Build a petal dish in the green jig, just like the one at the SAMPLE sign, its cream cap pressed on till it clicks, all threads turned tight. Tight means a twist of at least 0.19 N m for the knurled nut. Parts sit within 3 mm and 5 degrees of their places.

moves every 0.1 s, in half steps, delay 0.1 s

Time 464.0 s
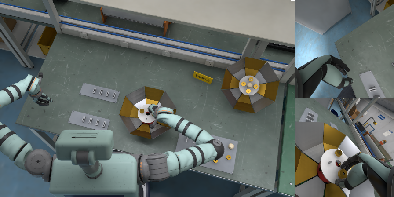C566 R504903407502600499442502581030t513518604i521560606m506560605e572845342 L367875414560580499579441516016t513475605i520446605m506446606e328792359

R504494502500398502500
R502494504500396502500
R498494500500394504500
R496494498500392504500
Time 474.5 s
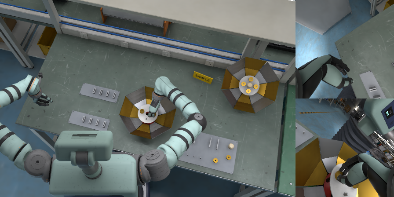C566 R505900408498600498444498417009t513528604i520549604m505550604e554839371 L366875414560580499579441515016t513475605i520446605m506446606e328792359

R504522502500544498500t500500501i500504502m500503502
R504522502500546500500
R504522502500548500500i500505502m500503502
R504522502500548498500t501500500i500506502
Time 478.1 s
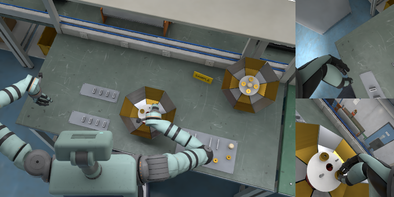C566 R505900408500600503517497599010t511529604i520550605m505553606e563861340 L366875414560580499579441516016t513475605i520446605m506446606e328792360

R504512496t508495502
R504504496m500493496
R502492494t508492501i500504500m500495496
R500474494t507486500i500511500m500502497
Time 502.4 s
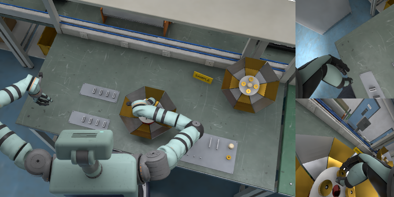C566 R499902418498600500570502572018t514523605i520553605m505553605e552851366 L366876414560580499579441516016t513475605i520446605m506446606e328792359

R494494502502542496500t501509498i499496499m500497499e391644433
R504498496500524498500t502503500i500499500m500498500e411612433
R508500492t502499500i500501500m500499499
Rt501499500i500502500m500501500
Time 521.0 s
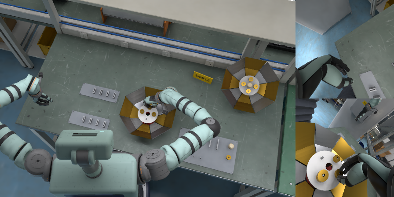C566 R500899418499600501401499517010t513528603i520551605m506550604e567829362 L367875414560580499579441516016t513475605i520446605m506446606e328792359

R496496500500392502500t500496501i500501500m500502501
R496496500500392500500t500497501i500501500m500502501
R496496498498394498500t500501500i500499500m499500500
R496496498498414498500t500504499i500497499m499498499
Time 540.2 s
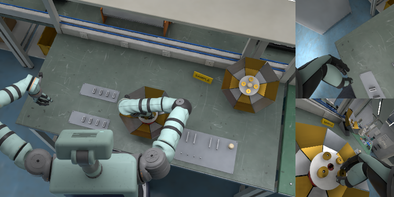C566 R494899402500600499600500501018t513524604i520554605m505555605e537830386 L366876414560580499579441516016t513475605i520446605m506446606e328792359

R502510500
R502506498
R500502498
R502500498i500495499
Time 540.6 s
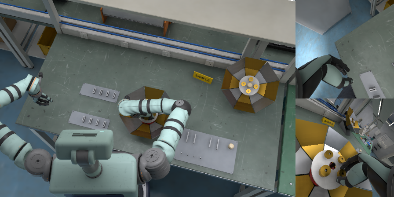C566 R494902402500600499600500501018t513524604i520554605m505555605e536833385 L366876414560580499579441516016t513475605i520446605m506446606e328792359

R502498498
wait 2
R502498498500524500500
R502498498500552502500
R502498498500576502500
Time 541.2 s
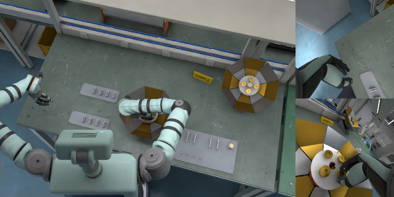C566 R494902402500600499600500493018t513524604i521554605m505555605e536832386 L366876414560580499579441516016t513475605i520446605m506446606e328792359

R502498498500596500500
R502498498500604500500
R502498498500606502500e518502492
R502498498500606502500
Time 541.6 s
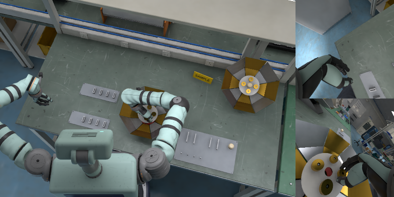C566 R494902402500600500572500431018t512524604i521554605m505555605e534828387 L366876414560580499579441516016t513475605i520446605m506446606e328792359

R502498498500606502500
R502498498502606502500
R502498498502606502500
R502498496500606502500
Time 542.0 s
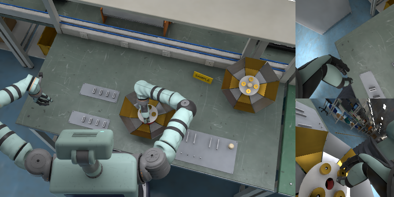C566 R494902402499600501497501400018t512524604i521554605m505555605e543829383 L367876414560580499579441516016t513475605i520446605m506446606e328792359

R502498496500604502500
R502498498500604502500e563494449
R502498498502606502500
R500500498502606502500
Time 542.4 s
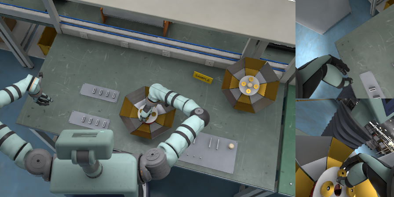C566 R495902402500600501425501434018t512524604i521554605m505555605e557829372 L367876414560580499579441516016t513475605i520446605m506446606e328792359

R502500498502604502500
R502500498502592500500t503511497i498495499e532470466
R502500496502580500500
R500500496502576500500
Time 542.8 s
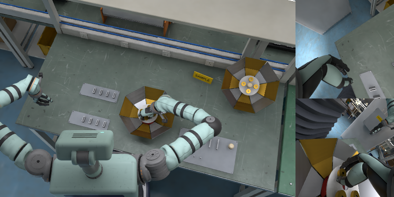C566 R495902402502600501400502508018t513525604i521555605m505555605e568824362 L367875414560580499579441516016t513475605i520446605m506446606e328792359

R498500494500574502500e519540460
R498500494502576502500
R500500496502586498500
R500498498504598498500e488590468
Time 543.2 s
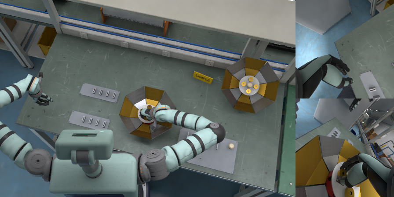C566 R494902401501600500421501562018t513524604i520554605m505555605e571829354 L367876414560580499579441516016t513475605i520446605m506446606e328792359

R500498498504606498500
R500498500504608498500
R500500500504608498500
R500498500504606498500t500511497i499494498m500496499
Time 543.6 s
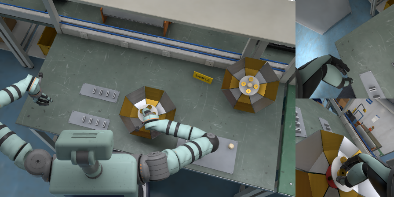C566 R494902401501600499489501599018t514524604i520555606m505555605e566849350 L367875414560580499579441516016t513475605i520446605m506446606e328792359

R500498500502590496500e410598501
R500498500502564496500
R500498500502546496500
R500498498500540496500
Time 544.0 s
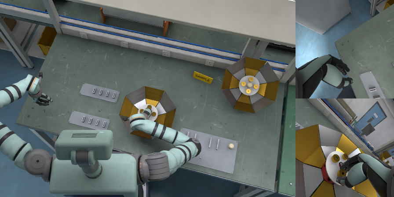C566 R494902402500600499553501585018t513524604i520554605m505555605e549869350 L366876414560580499579441516016t513475605i520446605m506446606e328792359

R496496502502538498500e401574455
R498496502504540498500e353586424
R502496498502544496500e341566426
R502498496498540496500t503508498i500498499m500497499
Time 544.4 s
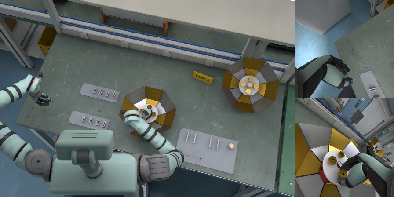C566 R494902402499600500577501564018t510524604i520553605m505555606e525886338 L367875414559580499579441516016t513475605i520446605m506446606e328792359

R502498496498520496500t500502500i500499500m500499500
Rt499499500i499500500m500501500
R504498498502500498500t499498500i499501500m500501500
Rt500497500i500501500m500502500
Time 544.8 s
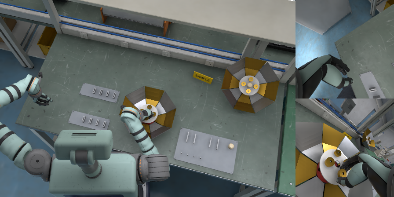C566 R494902402500600498587501549020t511523605i520555605m505556606e510889333 L366876414560580499579441516016t513475605i520446605m506446606e328792359

Rt500497500i500502500m500503500
R500496498t500496500i500504500m500504500
Rt500497500
Ri500502500
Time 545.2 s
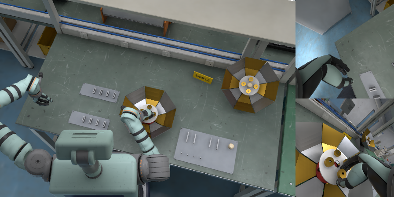C566 R494902402501600499587500549026t511520605i520557605m505559606e510889333 L366876414560580499579441516016t513475605i520446605m506446606e328792359

Rt501500500i500501500
R502498498500494500500t502500500
R504496498502472500500i500501500m500499500e546496501
R504494498502446502500e592486505
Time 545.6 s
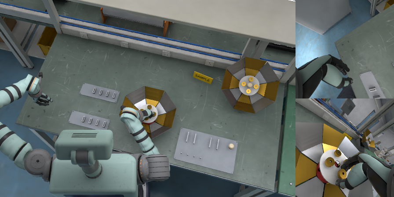C566 R494902402501600499586500550029t511518605i520559605m505561606e511889333 L366876414560580499579441516016t513475605i520446605m506446606e328792359

R504494500502420502500
R504496500500400500500
R504500496498392500500
R502498496498392502500
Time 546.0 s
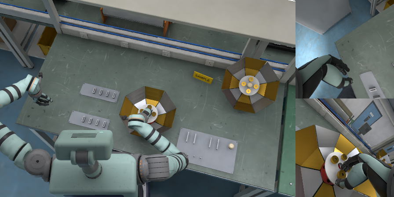C566 R494902402502600501545498589029t512518605i520560605m505560606e542879338 L366876414560580499579441516016t513475605i520446605m506446606e328792359

R500496496498392502500
R500494496496390502500
R500494496496390504500
R500496498498392504500
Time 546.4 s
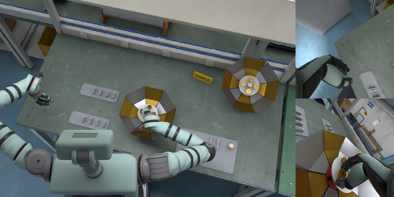C566 R494902402503600500464501593029t512518605i520560605m505560606e567854343 L367875414560580499579441516016t513475605i520446605m506446606e328792359

R502496500498392502500e517420542
R504496502498394502500m500501500
R502494502498394504500
R500492500498392504500
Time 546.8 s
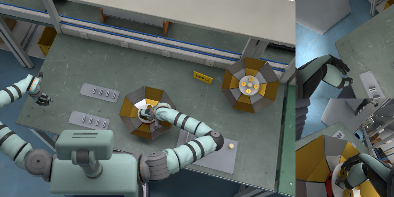C566 R495902401502600500407502537029t512518605i520560605m505560606e571837351 L367875414559580499579441516016t513475605i520446605m506446606e328792359

R498494498498392502500
R496496498498392502500
R498496498498390500500
R498496498500392498500
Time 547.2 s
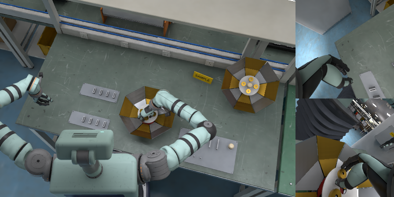C566 R495902402500600501410500457029t512518605i520560605m505560606e562839363 L367875414559580499579441516016t513475605i520446605m506446606e328792359

R498496498500392498500
R500496498498392498500
R500496498500392498500
R500496498500390498500e441482545
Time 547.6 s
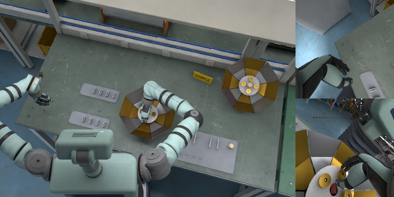C566 R495902402500600500471500404029t512518605i520560605m505560606e548838376 L367876414560580499579441516016t513475605i520446605m506446606e328792359

R500496498500390498500
R500496498500392498500
R500496498500392498500
R500496498500392498500t500504500i500497500m500495500e476488514
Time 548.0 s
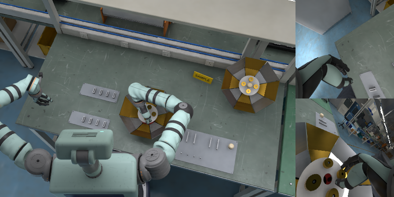C566 R495902402499600500551501414029t512518605i520560605m505560606e538836383 L366876414560580499579441516016t513475605i520446605m506446606e328792359

R500498498500392498500t500505500i500496500m500494500e486484510
R502498498500400498500t500505500i500496500e498488504
R502498498500424498500t500505500i500495500m500494500
R502496498500454500500t500500499i500495500m500499500
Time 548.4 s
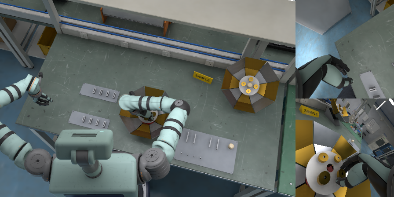C566 R494902402500600500598500479022t513522605i520557605m505555606e536833385 L366876414560580499579441516016t513475605i520446605m506446606e328792359

R502496498502478500500t500501499i500499500m500498499
Rt500506498i500499499m500497498
R500498500500500500500t501510498i500498499m500496498
hold
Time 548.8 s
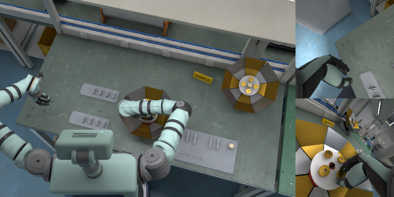C566 R495902402501600501600499501020t513521604i520555605m505554605e537834384 L367875414560580499579441516016t513475605i520446605m506446606e328792359

hold
R502498498t501509498i499497499m500495498
R502498498500508500500m500494498
R502498498500528500500t501509498i499496499
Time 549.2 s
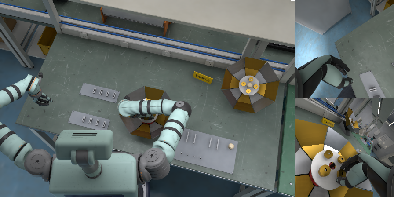C566 R494902402501600500600499501019t513523604i520555605m505554605e537834384 L366876414560580499579441516016t513475605i520446605m506446606e328792359

R502498498500552502500
R502496498500580502500
R502498498500600500500t501510498
R502498498500606500500t501511497
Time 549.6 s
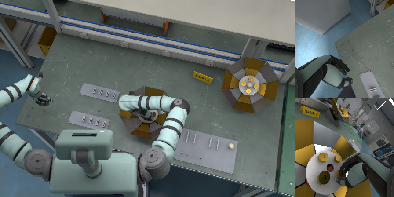C566 R494902402500600500592500462018t513523604i520554605m505554605e535831386 L366876414560580499579441516016t513475605i520446605m506446606e328792359

R502498498500606502500
R502498498502608502500
R502498496500608500500
R502498496500606502500
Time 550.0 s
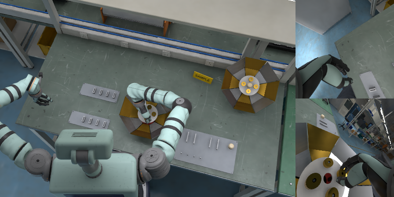C566 R494902402501600501534500406018t513524604i520555605m505554605e538829385 L366876414560580499579441516016t513475605i520446605m506446606e328792359

R502498498502606502500
R502498496500606502500
R502498496500608502500
R502498498502608502500
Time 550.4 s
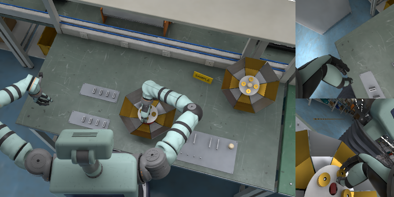C566 R494902402501600500454501411018t513523604i520554605m505554605e550830378 L367876414560580499579441516016t513475605i520446605m506446606e328792359

R502498498502606502500e563488443
R502498498502606502500
R502498498502604502500
R502498498502594502500
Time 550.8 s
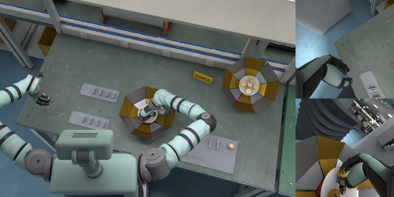C566 R494902402501600500403501474018t513523604i520555605m505554605e564827366 L367875414560580499579441516016t513475605i520446605m506446606e328792359

R502498498502584502500
R500498496500578502500e518496474
R498498494500576502500e519544456
R500498496502578500500
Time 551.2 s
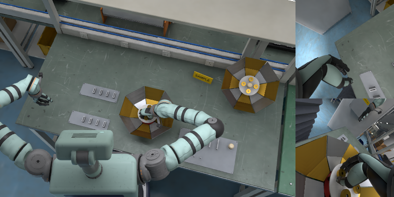C566 R495902402501600500408501540018t513524604i520555605m505554605e570823359 L366875414560580499579441516016t513475605i520446605m506446606e328792359

R500498496502590500500
R500498498504602500500
R500498498504608500500
R500498498504608500500
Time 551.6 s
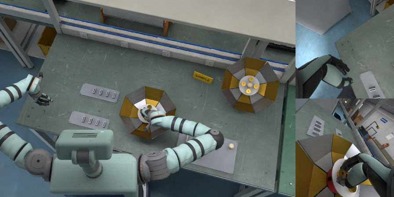C566 R495902402500600499455501589018t512524604i520555605m505554605e570839350 L367875414560580499579441516016t513475605i520446605m506446606e328792359

R500498500502608498500
R500498500502606498500
R500496498502584496500
R500496498502558496500
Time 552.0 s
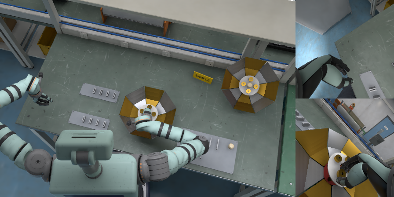C566 R495902402499600500535501593018t513523604i520554605m505553605e556862350 L367875414560580499579441516016t513475605i520446605m506446606e328792359

R500498498502546498500
R500496498500544498500
R496494502502542498500e361590430
R500496500502544498500e339580422
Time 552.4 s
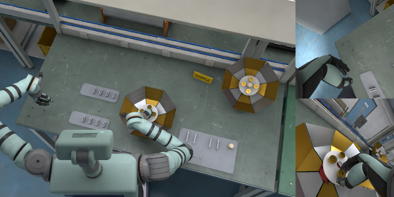C566 R494902402499600500570500572018t512523604i520554605m505554605e538878345 L367875414560580499579441516016t513475605i520446605m506446606e328792359

R504500494498544496500t504509498m500495498
R502500496498528496500t501503500i500499500m500498500
Rt499500500i500501500m500501500
Rt499498500i500501500m500501500
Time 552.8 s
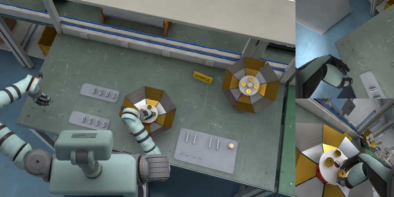C566 R494902402500600500587500549019t512523604i520554605m505554606e511889333 L366876414560580499579441516016t513475605i520446605m506446606e328792359

Rt500498500i500502500m500502500
Rt500498500i500503500m500503500
Rt500497500i500504500m500504500
Ri500502500
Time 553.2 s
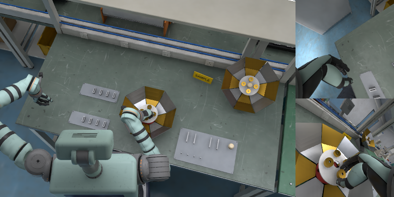C566 R495902402500600500587500549023t511520604i520556605m505556606e511889333 L367876414560580499579441516016t513475605i520446605m506446606e328792359

Rt501499500i500502500m500503500
hold
R502498498502498500500
R502496498502480500500t501500500i500501500m500500499e532496500
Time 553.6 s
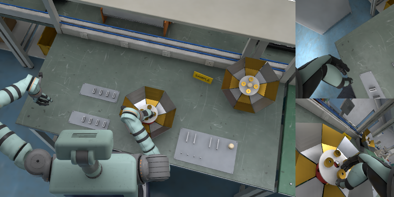C566 R494902402500600500587500549029t511519604i520559605m505560606e511889333 L366876414560580499579441516016t513475605i520446605m506446606e328792359

R502496498500454500500e568490503
R502498500500426500500
R502498500500404500500e681428540
R504498496498396500500
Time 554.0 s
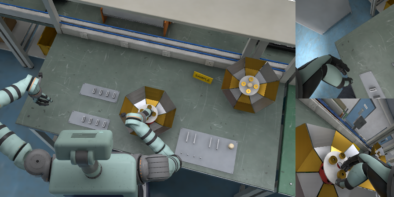C566 R494902402501600502559498581029t512519604i520560605m505560605e528886335 L366876414560580499579441516016t513475605i520446605m506446606e328792359

R504498496496392502500
R502498496496392502500
R500496496498392502500
R498496496498390504500
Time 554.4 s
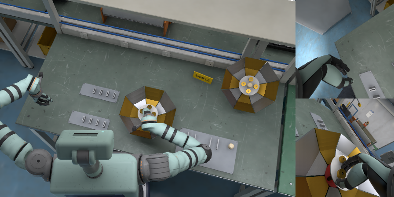C566 R494902402502600500480500598029t512519604i520560605m505560605e561862342 L367875414560580499579441516016t513475605i520446605m506446606e328792359

R500496498498390504500
R502494500498392502500
R504494502498394502500
R504494504498396502500
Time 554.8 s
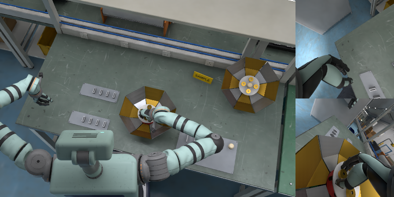C566 R495902401502600501414502551029t512519604i520560605m505560605e571841348 L367875414559580499579441516016t513475605i520446605m506446606e328792359

R500494502498394502500
R496494498498392502500
R496494498498392502500
R498496498498390500500
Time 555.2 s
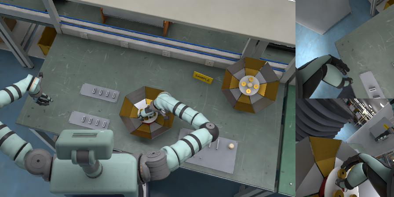C566 R495902402501600501404501472029t512519604i520560605m505560605e566837359 L367876414559580499579441516016t513475605i520446605m506446606e328792359

R498496498498390500500
R498496498498392498500
R500496498498392498500
R500496498500392498500
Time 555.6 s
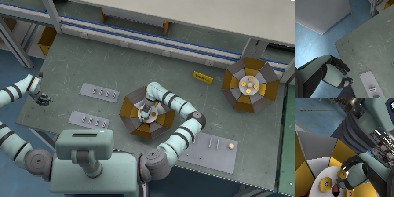C566 R495902402499600501456500410029t512519604i520560605m505560605e553838373 L367876414559580499579441516016t513475605i520446605m506446606e328792359

R500496498500392498500
R500496498500392496500e443484539
R500498498500390496500
R500498498500390498500
